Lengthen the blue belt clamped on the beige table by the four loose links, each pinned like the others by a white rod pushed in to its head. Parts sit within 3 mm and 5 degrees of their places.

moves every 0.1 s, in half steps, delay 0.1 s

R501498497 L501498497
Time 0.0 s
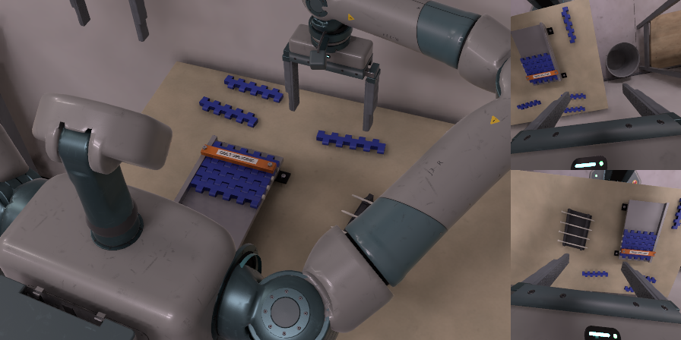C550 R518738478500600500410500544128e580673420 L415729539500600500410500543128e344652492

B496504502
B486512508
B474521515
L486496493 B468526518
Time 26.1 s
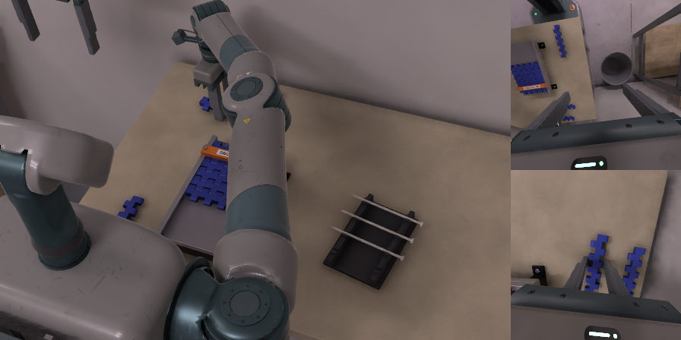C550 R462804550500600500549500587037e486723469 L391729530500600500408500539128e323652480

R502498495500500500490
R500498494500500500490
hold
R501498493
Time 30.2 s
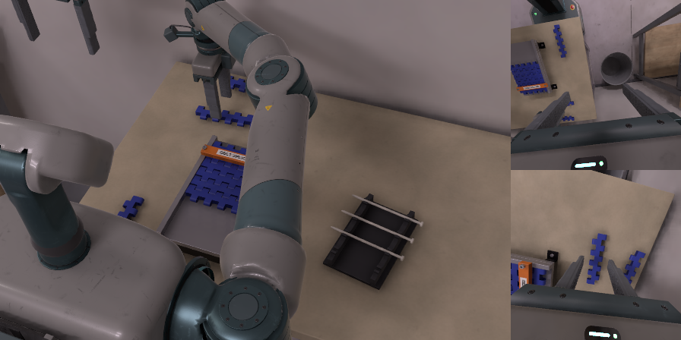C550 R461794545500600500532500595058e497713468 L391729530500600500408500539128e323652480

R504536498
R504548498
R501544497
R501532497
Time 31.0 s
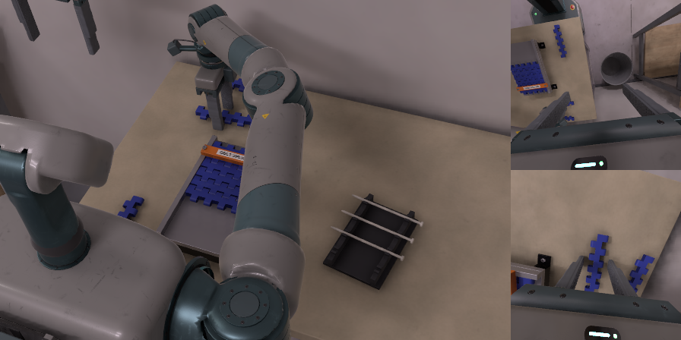C550 R461804546500600500532500595058e495719469 L391729530500600500408500539128e323652480

R503498497500500500460
R503498497500500500460
R500498496500500500460
R500498496500500500490
R500498496500500500490
R501498497500500500490
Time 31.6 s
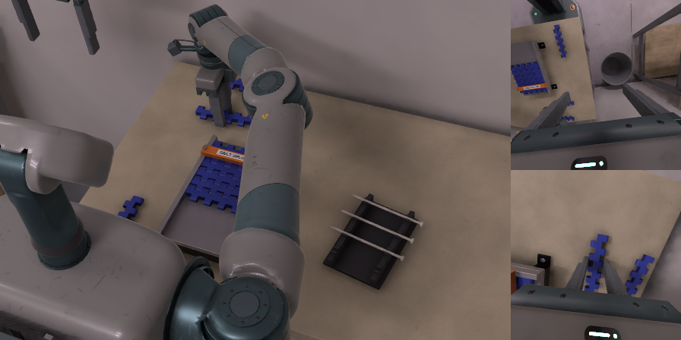C550 R461804546500600500532500595037e495720469 L391729530500600500408500539128e323652480

hold
hold
hold
R502498495
hold
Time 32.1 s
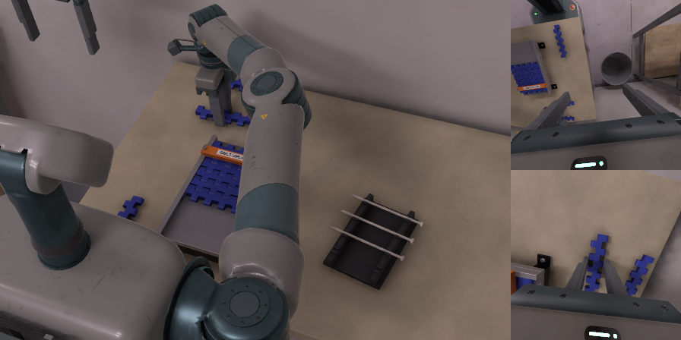C550 R461804546500600500532500595037e495720469 L391729530500600500408500539128e323652480

hold
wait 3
R499498498
hold
hold
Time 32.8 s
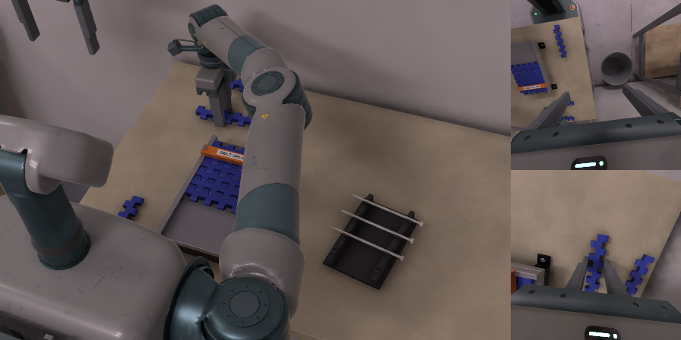C550 R461804546500600500532500595037e494720469 L391729530500600500408500539128e323652480

hold
R500476496
R502450495
R502406495
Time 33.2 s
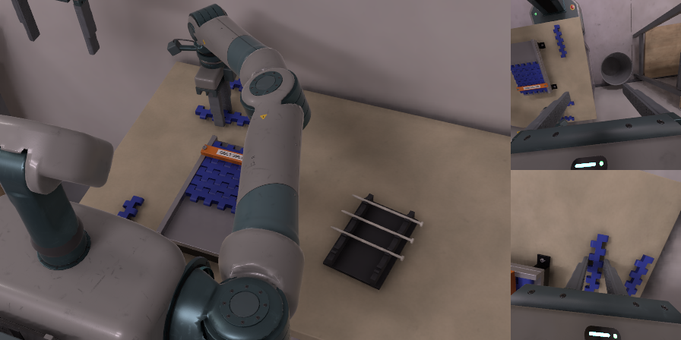C550 R461802546500600500531500595037e495718469 L391730530500600500408500539128e323652480

R502380488
R500390463
R498420432500502500500
R498452404
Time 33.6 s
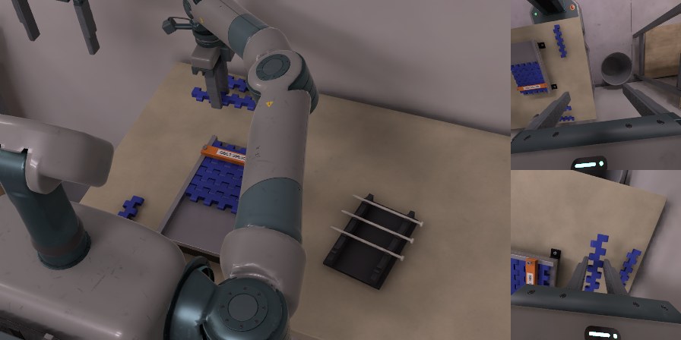C550 R461785543500600500532500595037e503705467 L391729530500600500408500539128e323652480

R497472380499504503500
R495486364e592454467
R493496350496504502500
R492498341
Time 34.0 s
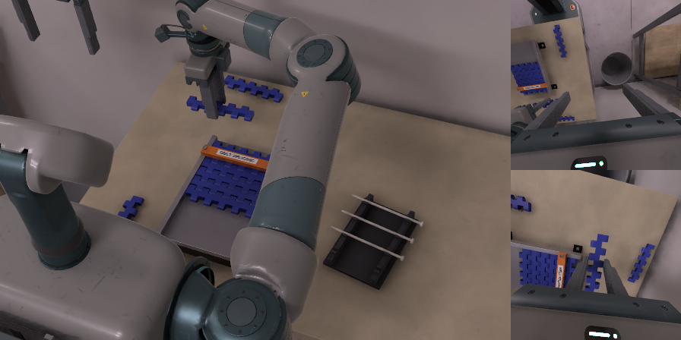C550 R460780524500600501533499594037e520696461 L391729530500600500408500539128e323652480

R492500337497504499500
R493498334498504501500
R493500334496504502500
R494500336496504502500
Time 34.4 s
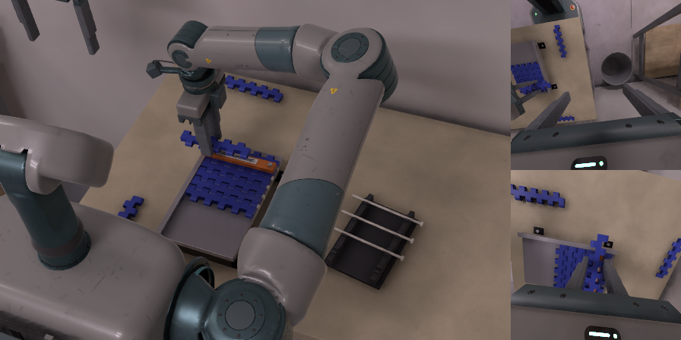C550 R458780496501600502535498594037e531690455 L391729530500600500408500539128e323652480

R493506339496504502500e530478477
R493512345498504501500
R494526379
R496538422
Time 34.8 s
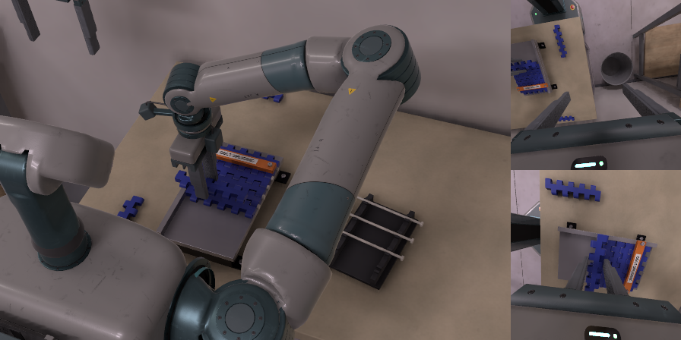C550 R457781470500600501537499593037e535686451 L391729530500600500408500539128e323652480

R500534463
R500520485498502501500
hold
hold
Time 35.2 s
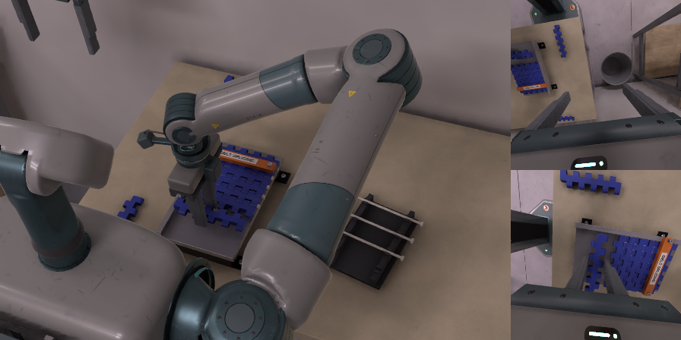C550 R456786463500600500538500592037e535689452 L391730531500600500408500539128e323652480

hold
R498510496
R499522498
R497530499
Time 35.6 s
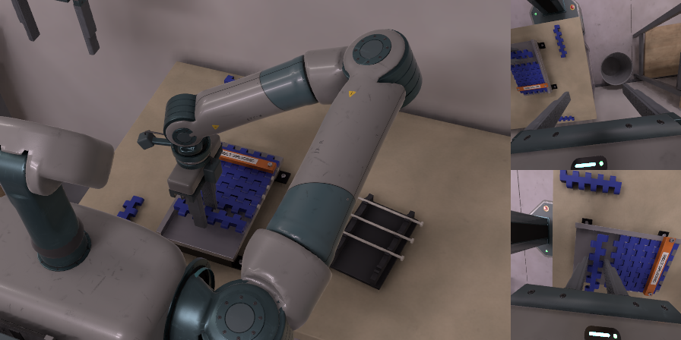C550 R456787463500600500539500592037e535690453 L391729530500600500408500539128e323652480

R497528499
R495518498500500500500
R496510500
R496504500
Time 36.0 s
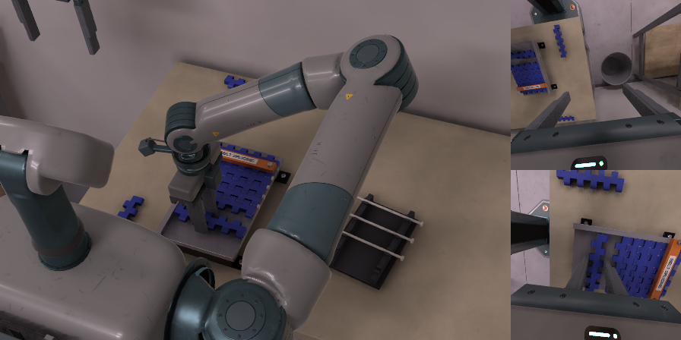C550 R455792463500600500538500592037e534693454 L391729530500600500408500539128e323652480

R497502499500500500510
R499500498500500500509
hold
hold
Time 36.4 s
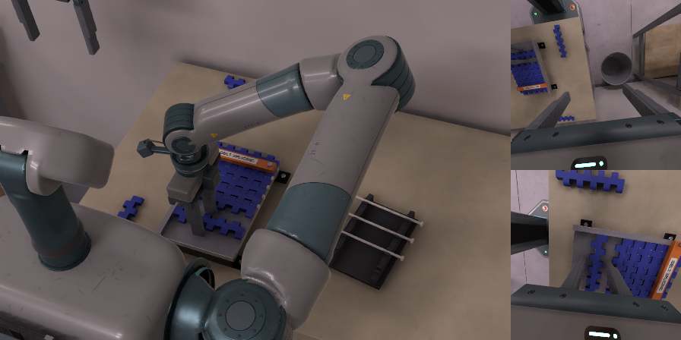C550 R455792463500600500538500592046e533694454 L391729530500600500408500539128e323652480

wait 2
R501494497515500494500
R500490496528500489500
R500486494537500485500e446458515
R498486496537500485500e442462517
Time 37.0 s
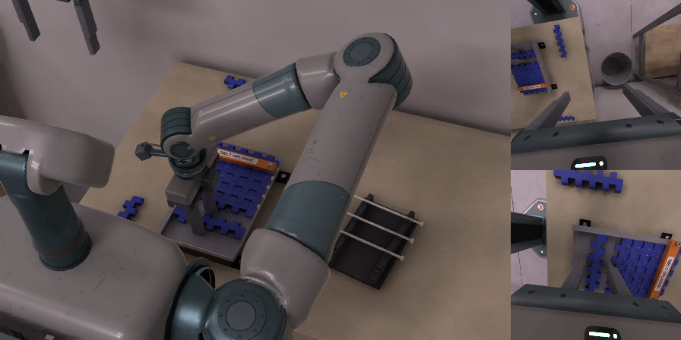C550 R455792463504599509538490592046e528690456 L391729530500600500408500539128e323652480

R504488505528500489500
R509494516
R514496524
R516498528
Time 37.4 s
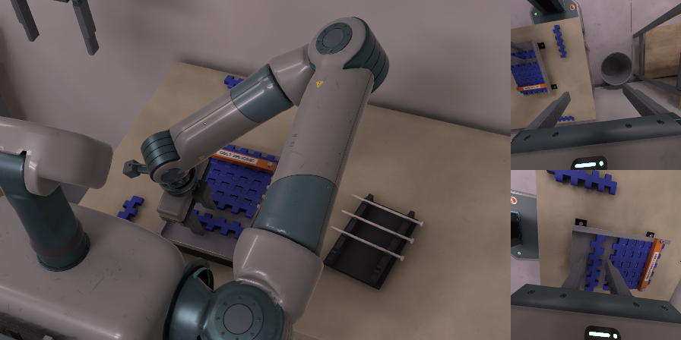C550 R455790465511597524537474589046e524686457 L391729530500600500408500539128e323652480

R513498527
R509498522
R508498519
R506498515
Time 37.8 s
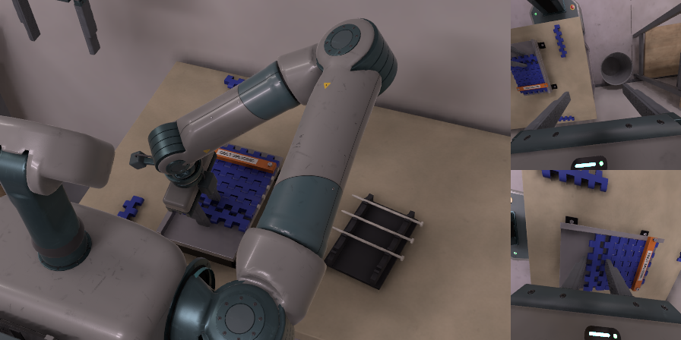C550 R458790470510597523537474589046e526686456 L391729530500600500408500539128e323652480

R506500510
hold
hold
hold
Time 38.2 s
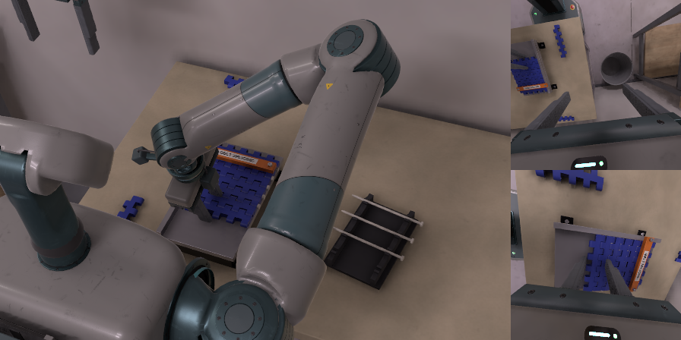C550 R458790471510597523537474589046e527687456 L391729530500600500408500539128e323652480

R499496492
R497492486
R496476484495500504500e505482491
R505462485490500506479
R546458481485502506500
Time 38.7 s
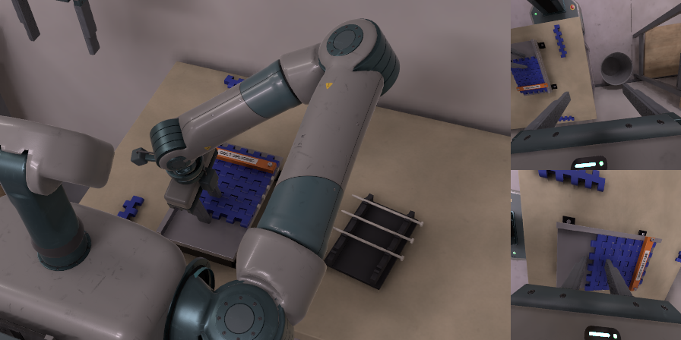C550 R458788470510597522537476590046e528684454 L391729530500600500408500539128e323652480

R593468469485506506500
R632482459485508506500e639496407
R650494454487510505500e646504391
R654502455489508505500e641508378
